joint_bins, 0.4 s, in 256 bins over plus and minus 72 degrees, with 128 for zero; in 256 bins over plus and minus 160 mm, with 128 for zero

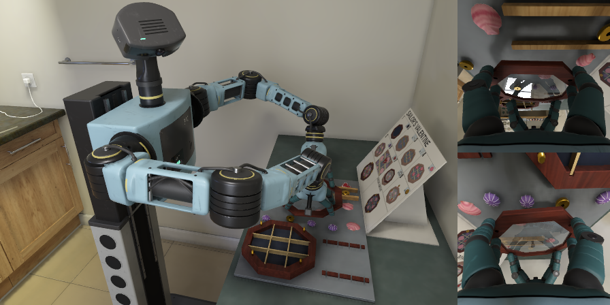R joints 91 12 -103 83 -74 51 65, 473 111 78, -1 48 -87, -100 1 2, 112, tips 19 -66 131, 19 65 131, -19 66 131, -19 -66 131. L joints 96 67 -106 102 -69 65 27, 473 240 81, 2 -42 -91, 100 -1 2, 112, tips 19 67 131, 19 -68 130, -19 -66 131, -19 66 131. Torso joints 689. Base. Camera 479 -728 662, -26 86 -44, 96 27 -4

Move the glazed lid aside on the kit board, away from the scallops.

126 141 132 122 136 138 108 223 128 128 128 128 129 128 128 128 128 128 128 128 129 102 127 111 133 126 136 235 128 127 128 128 129 129 128 128 128 128 128 128 128 128 128 128
